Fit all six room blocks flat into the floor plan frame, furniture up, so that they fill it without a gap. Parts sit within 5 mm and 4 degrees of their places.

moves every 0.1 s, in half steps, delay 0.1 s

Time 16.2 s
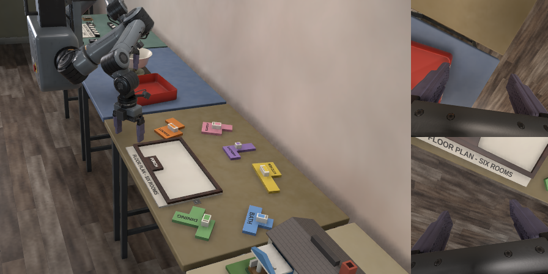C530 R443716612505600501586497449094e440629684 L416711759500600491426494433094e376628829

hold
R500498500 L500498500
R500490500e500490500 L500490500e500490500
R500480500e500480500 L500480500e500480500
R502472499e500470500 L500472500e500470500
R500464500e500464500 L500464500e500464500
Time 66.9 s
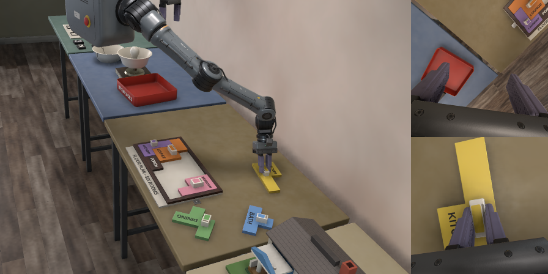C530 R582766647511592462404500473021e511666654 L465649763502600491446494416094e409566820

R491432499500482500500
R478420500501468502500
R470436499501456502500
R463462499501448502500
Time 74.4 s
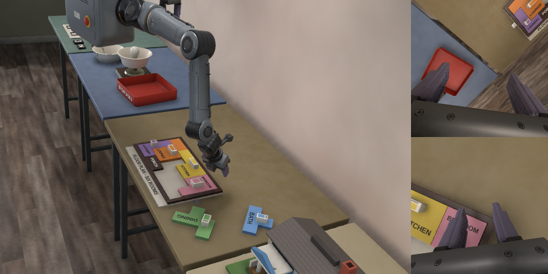C530 R534751615531584545582501443042e499624615 L465649763502600491446494416094e409566820

R561498424505562492500
R556500423503562490500
R556500423503564490500
R558500420503564490500
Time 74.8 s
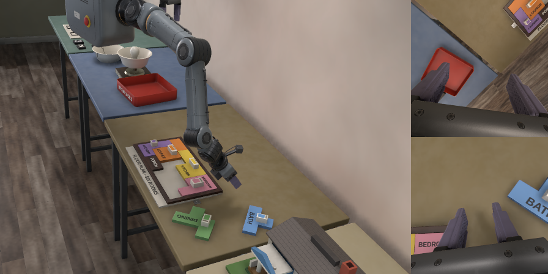C530 R547750599552580529547500412042e496630614 L465649763502600491446494416094e409566820

R555500419501562491500
R554504422499562492500
R548514428498556490500
R539524438497548493500
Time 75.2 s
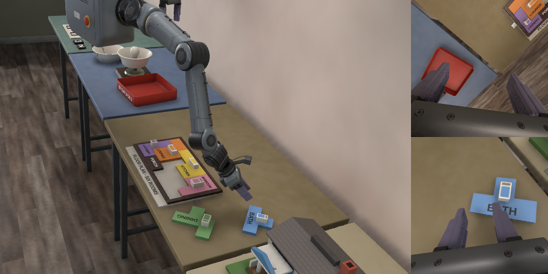C530 R559750582565576502502501400042e495633614 L465649763502600491446494416094e409566820

R522532457497534497500
R515530477497520499500
R505522492
hold
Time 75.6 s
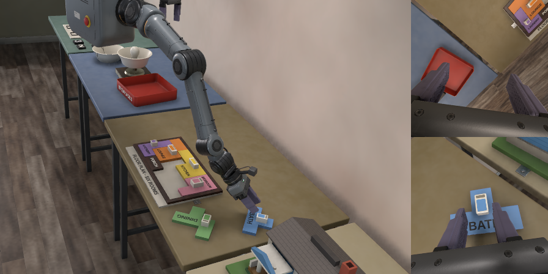C530 R565756572566573484476501403042e493641614 L465649763502600491446494416094e409566820

hold
hold
R509512496
R521524494499500498500
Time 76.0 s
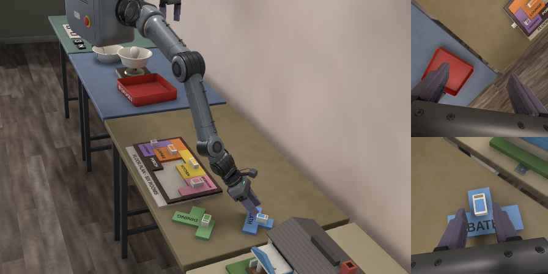C530 R565757572566573483476500403042e493642614 L465649763502600491446494416094e409566820

R529534493
R533534492
R527528492
R516520496500500500460
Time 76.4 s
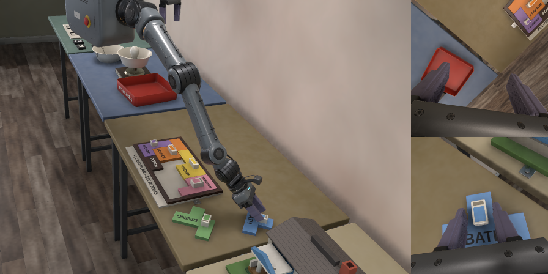C530 R572764570567573483476500403042e489657618 L465649763502600491446494416094e409566820

R508510499500500500460
R502502499500500500460
hold
R499500498
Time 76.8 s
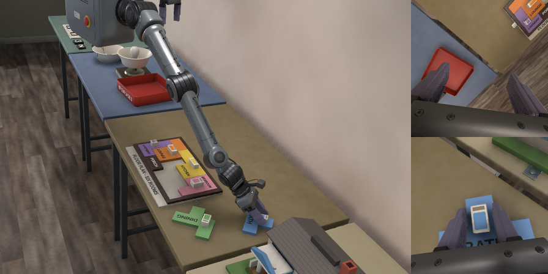C530 R574766570567573484476500403042e488665623 L465649763502600491446494416094e409566820

R500500500500500500469
R497504503
R495484504
R491460505
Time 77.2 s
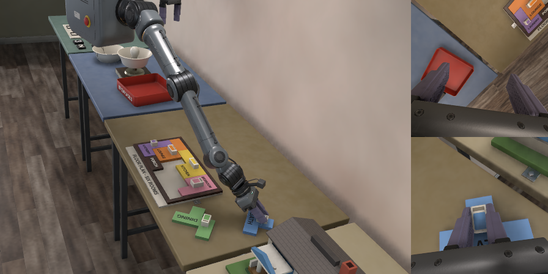C530 R574766569567573483476500403024e488665622 L465649763502600491446494416094e409566820

R483432506500494500500
R468422518500490500500
R442434533500486500500
R417458546500478500500
